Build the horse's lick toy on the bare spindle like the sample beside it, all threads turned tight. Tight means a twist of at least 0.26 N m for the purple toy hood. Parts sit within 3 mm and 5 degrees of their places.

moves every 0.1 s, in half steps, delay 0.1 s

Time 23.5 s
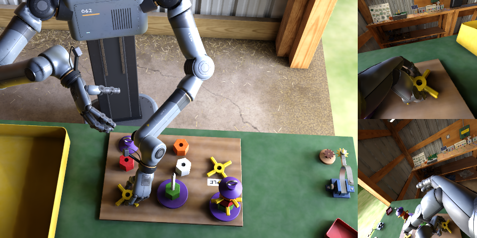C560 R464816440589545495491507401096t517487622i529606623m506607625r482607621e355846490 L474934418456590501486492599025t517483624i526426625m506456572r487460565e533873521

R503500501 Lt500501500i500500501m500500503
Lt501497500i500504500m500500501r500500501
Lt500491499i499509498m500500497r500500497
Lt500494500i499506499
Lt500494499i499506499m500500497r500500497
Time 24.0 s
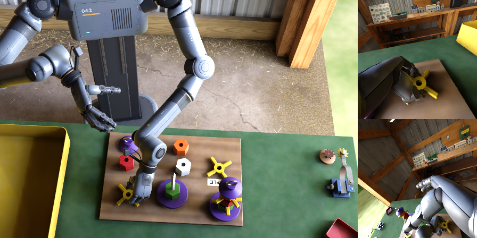C560 R464816440589545495491507401096t517487622i529606623m506607625r482607621e355845490 L474934418456590501486492599021t517480623i526430625m506456573r487460565e533873521

Lm500500497r500500497
Lt501493499m500500497
Li499507498m500500497r500500497
L500496500m500500497r500499498
L501474502m500500497r500499498
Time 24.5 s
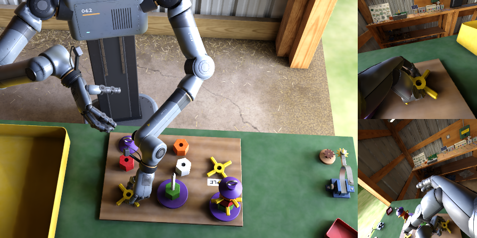C560 R464816440589545495491507401096t517487622i529606623m506607625r482607621e355845490 L475934418456590501486492599020t516479623i526430625m506456568r487460560e533873521

L504450505500496500500t501492499
L513424514500486500500m500499498r500499499e533486512
L524410525500476500500t502492499r500499499e541488519
L533408531500468500500t502492499i499508499r500499499
L535416535501464502500t502491498i499509498m500500499r500499499
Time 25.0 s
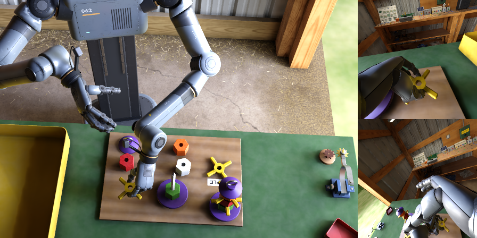C560 R464816440589545495491507401096t517487622i529606623m506607625r482607621e355845490 L477919421457590496476493597020t516479623i526430624m506455565r487458558e540871523

L538424536503462501500t502489498i499511498r500499499
L539430533502462499500
R498500501 L540434531500462500500
R498500501 L544438527500462500500e515494509
L549440522502462499500e514490503
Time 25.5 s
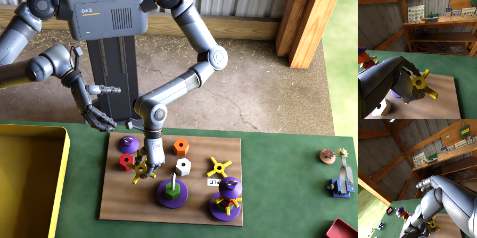C560 R464816440589545495491507401096t517487622i529606623m506607625r482607621e355846490 L487899429460590482445493583019t516479623i526431625m506455564r486457557e546871530

L553440516502462499500e510490498
L561446510503464501500e508490499
L568452505503464501500e508490499
L580464504502462499500e512490503
L589476503500464500500e516492511
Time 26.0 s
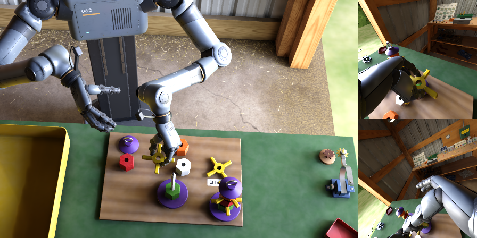C560 R464815440589545495491507401096t517487622i529606623m506607625r482607621e355846490 L502884433468590470420492559019t516479623i526431625m506455564r486457557e549869531

L581492502500472500500e515494515
L566504502502480499500e513496516
L538506501501488497500
R500500500 L511502500
L497500499500500500500
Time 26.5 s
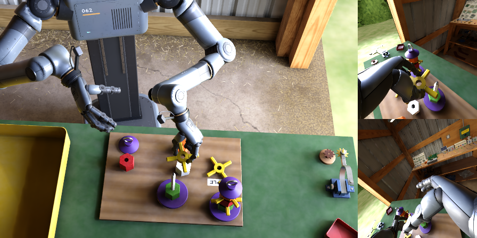C560 R464815441589545495491507401096t517487622i529606623m506607625r482607621e355845490 L521881433476590463408492539019t516479623i526431625m506455564r486457557e553867534

hold
hold
L490498482
L477496462499500498500
L470496450
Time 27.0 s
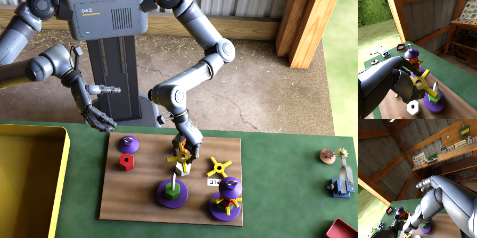C560 R464815441589545495491507401096t517487622i529606623m506607625r482607621e355845490 L520881432476590463408492539019t516479623i526431625m506455564r486457557e552867533

L467498449
R497500499 L474512461
L487524480
L498530494
L502530499498500501500
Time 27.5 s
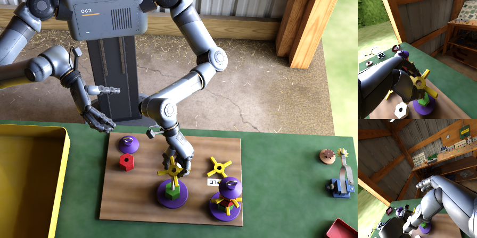C560 R464816440589545495491507401096t517487622i529606623m506607625r482607621e355845490 L513884421477590463408493539019t516479623i526431625m506455564r486457557e545866523

L500528500
R500500500 L498530501e503504507
L498536501
L500544500
L500560500
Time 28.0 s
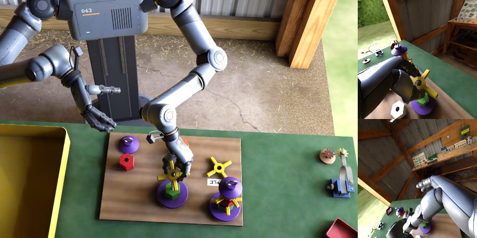C560 R464816440589545495491507401096t517487622i529606623m506607625r482607621e355845490 L514892421477590463408493539019t516479623i526431625m506455564r486457557e545868525

L500578500
L500586500e492520517
L500584500e493516514
L500566500e493514509
L500544500t502492499i499508498
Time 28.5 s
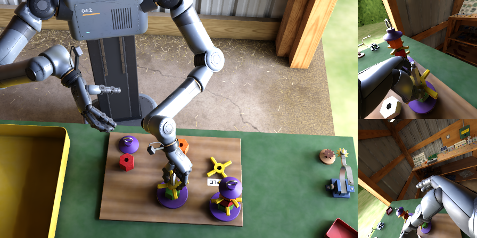C560 R464815440589545495491507401096t517487622i529606623m506607625r482607621e355845490 L514913421477590463408493539019t516479623i526431625m506455564r486457557e542873529

R498500501 L498522501t501497500i500503500
L498510501t500501500i500499500
L500504500t500501500
Lt500502500i500498500
Lt500503500i500498500
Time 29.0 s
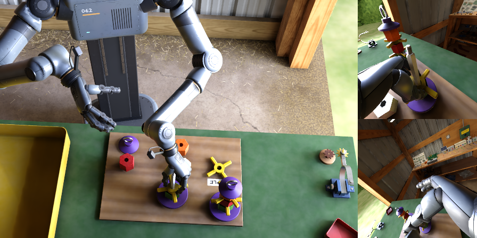C560 R464815441589545495491507401096t517487622i529606623m506607625r482607621e355846490 L514919421477590463408493540021t516480623i526429625m506455564r486457557e541875530

R502500499 L503502501t500506500i501492500m500500502r500501501
Lt500509500i501486500m500501506r500501505
Lt500507500m500500506r500503507
Li501495500m500500506r500502507
Lm500500505r500501505
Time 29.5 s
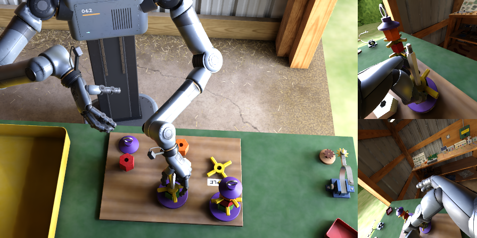C560 R464816440589545495491507401096t517487622i529606623m506607625r482607621e355846490 L514919421477590463408493540036t516489623i527416625m506456569r487459562e541875530

Li500502500m500500504
Lt501500500m500500503
Lr500500501
hold
L501496502
L505476511
L510452524
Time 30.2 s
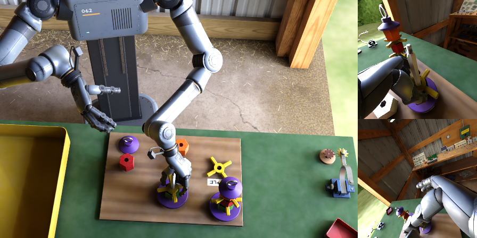C560 R464816440589545495491507401096t517487622i529606623m506607625r482607621e355846490 L514919421477590463408493540036t517490623i527418625m506456575r487460567e541875530

L508436542500508500500
L500432559500516500500e546484541
L480454574500522500500e546488550
L456480580500526500500t500503500i500497500e534498553
L435502576499530498500t500508500i501492500e519504544
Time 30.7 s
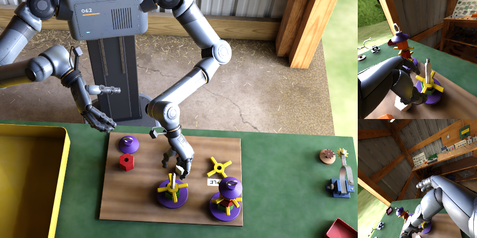C560 R464815440589545495491507401096t517487622i529606623m506607625r482607621e355845490 L513905433474590465413493548036t517490623i527418625m506456575r487460567e551873539

L423510564499534498500
R497500499 L413514551502534499500t500505500
L408514544502532499500
L406518541500530500500
L412522538500526500500e482512495
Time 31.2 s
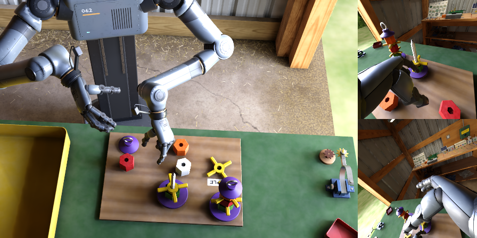C560 R464815440589545495491507401096t517487622i529606623m506607625r482607621e355846490 L492907450466590474430494572048t517498623i527410625m506456575r487460567e552875546

R501500502 L433528522501518502500
L456532508501512502500
R502500499 L477524501
L494508501
hold
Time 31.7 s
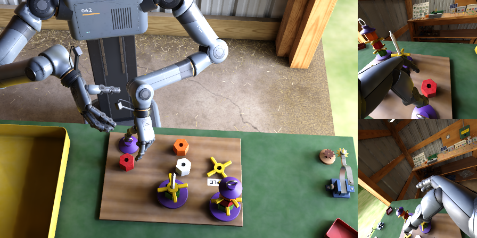C560 R464816441589545495491507401096t517487622i529606623m506607625r482607621e355845490 L476914456462590480442494581048t517498623i527410625m506456575r487460567e548878545

hold
L492520492500498500500t500497500i500502500
L487542484500496500500i500503500
L481552482500496500500t500492500i499507500m500500498r500500498
L478552485t500496500i500503500m500500501r500500501e475514487
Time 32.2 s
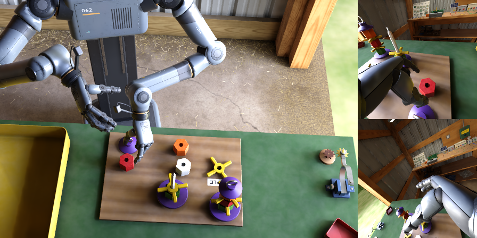C560 R464815441589545495491507401096t517487622i529606623m506607625r482607621e355845490 L475918454462590480441494581045t517496623i527412625m506456575r487460567e545880544

L480546489t500496500i500505500m500500501r500500501
L488532492t500501500i500501500r500500501
L492516497t500496500i500505500m500500499r500500499
Lt500499500i500502500m500501500r500500499
L500500500i500502500m500501500
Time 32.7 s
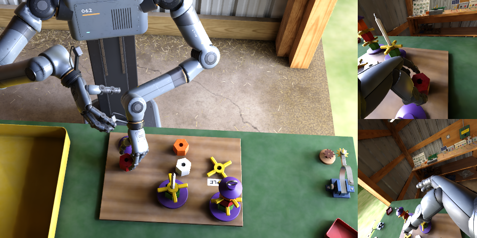C560 R464815440589545495491507401096t517487622i529606623m506607625r482607621e355845490 L471929452463590479441494580038t517491624i527417625m506456575r487460567e540883542

Lt500494500i499507499m500500498r500500499
Lt500490500i499511499m500500497r500500497
Lt500488499i499512498m500500497
Lt501487498i499513498m500500497r500500497
Lt501487498m500500497r500500497
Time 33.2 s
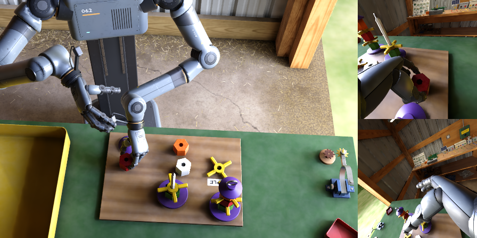C560 R464815440589545495491507401096t517487622i529606623m506607625r482607621e355845490 L471929451463590479440494580030t516486624i526423625m506457572r487460563e540883542

Li499513498m500500497
Lm500500497r500500497
Lt502488499m500500497
Lm500500497r500499497
L500494500
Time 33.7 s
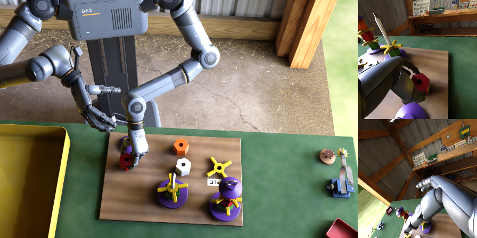C560 R464815440589545495491507401096t517487622i529606623m506607625r482607621e355845490 L471929451463590479440494580029t516486623i526423625m506456567r487460559e540883542

L502474499t503487499m500500497r500499498
L506448499
L522424495e523478488
L541408489m500499499r500499499e536468487
L558408483e542462491
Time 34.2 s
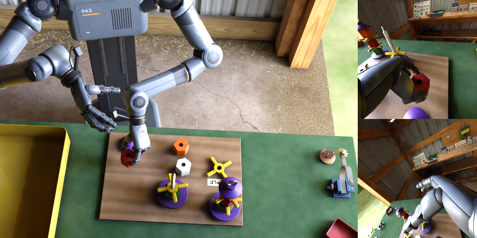C560 R464815440589545495491507401096t517487622i529606623m506607625r482607621e355845490 L474916450462590479440494580029t516486624i526423625m506456564r487458557e543881541

L570418480501502497500
L577422477
L577422475500502500500
L577422475
L578424475500502500500e540452502
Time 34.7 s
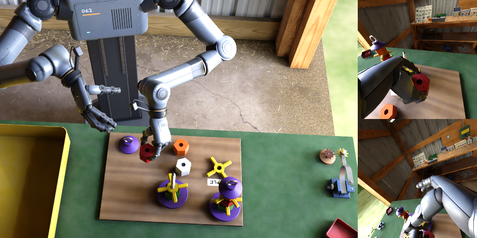C560 R464816440589545495491507401096t517487622i529606623m506607625r482607621e355845490 L493894444462590480441494581030t516486624i526423625m506455563r486458556e554870541

L579430472499502498500e538450501
L581436465e530454500
L586448456
L585462450500502500500
L572478451
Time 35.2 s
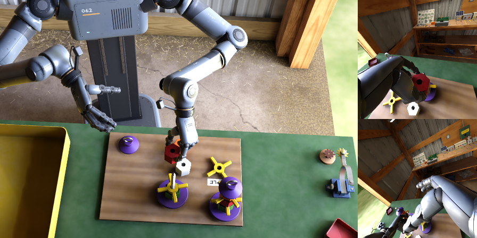C560 R464815440589545495491507401096t517487622i529606623m506607625r482607621e355845490 L516877435462590480442494581030t516486624i526423625m506455563r486458556e563858541

L554490459
L529496476
hold
L500498500
hold
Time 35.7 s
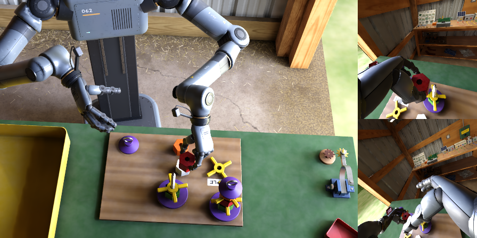C560 R464816440589545495491507401096t517487622i529606623m506607625r482607621e355845490 L525875427462590480443494582030t516486624i526423625m506455563r486457556e564855538

L497498499
L481498491500498500500
L464498478
L453500472502496499500
L450502471
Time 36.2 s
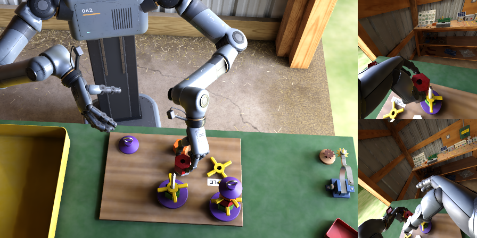C560 R464815440589545495491507401096t517487622i529606623m506607625r482607621e355845490 L521875424462590480442494581030t516486624i526423625m506455563r486457556e561856535

L465512480500496500500
L485524491
L497530499
L503528501
L501526502
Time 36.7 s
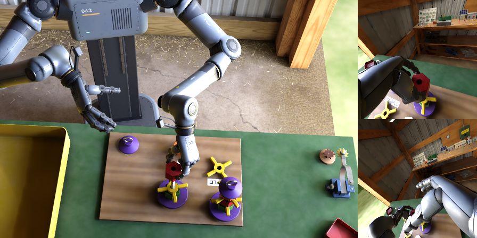C560 R464815440589545495491507401096t517487622i529606623m506607625r482607621e355845490 L514881420463591480440493580030t516486624i526423625m506455563r486457556e556858529

L498526501
L498528501t504487499e501504506
L500534500
L503550501
L503568501
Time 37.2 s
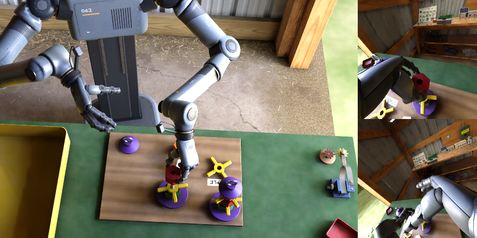C560 R464815440589545495491507401096t517487622i529606623m506607625r482607621e355845490 L514889421463591480440493580030t518486624i526423625m506455563r486457556e556860531

L500576500
L500574500
L500558500
R498500501 L497538499t501490499i499510499
L498522501t500496500i499503500
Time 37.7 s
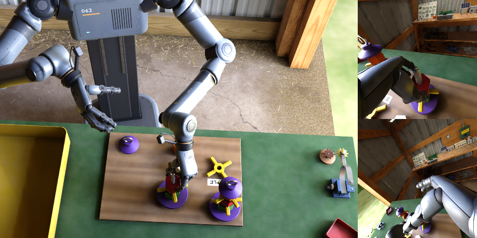C560 R464816440589545495491507401096t517487622i529606623m506607625r482607621e355845490 L515907421463591480440493580030t518486624i526424625m506455563r486457556e553867534

L500510500t500501500i500499500
Lt500501500i500499500e504496498
Lt500502500i500498500
Lt500502500i500498500
Lt500505500i500494500m500500502r500501502
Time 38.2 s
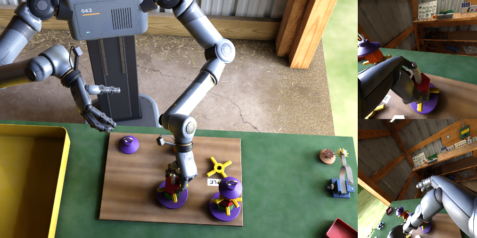C560 R464816440589545495491507401096t517487622i529606623m506607625r482607621e354845490 L515909421463591480440494580034t517489624i526421625m506455563r486457556e552868534

R501498502 L501498502t500508500i501491500m500500506r500501505
Lt500506500r500501505
Lm500500506r500501505
Lm500500505r500501505
Lm500501505r500501505
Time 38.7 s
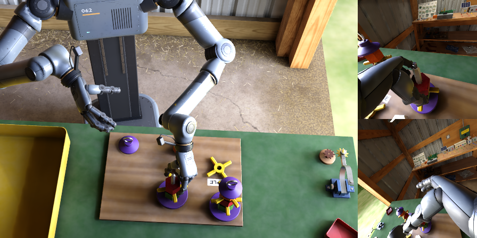C560 R464815441589545495491507401096t517487622i529606623m506607625r482607621e355845490 L515909421463591480440494580045t517496624i527412625m506456570r487459562e552868534

hold
Lm500500502
hold
L503496501
L512476508
L525454517500498500500
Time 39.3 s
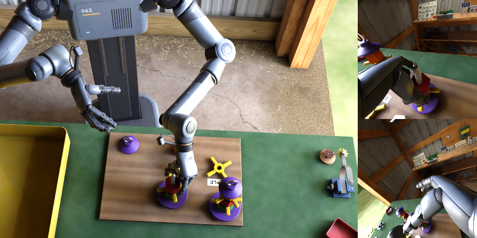C560 R464815440589545495491507401096t517487622i529606623m506607625r482607621e355845490 L515909421463591480440494580045t517496624i527412625m506456575r487460567e553867534

L547450532502488499500
R501500502 L563462549502476499500
L565486555503468501500e528492549
L562506552504464500500t500499500i500503500e520498546
L558518547504462498500t500497500i500504500e511506541
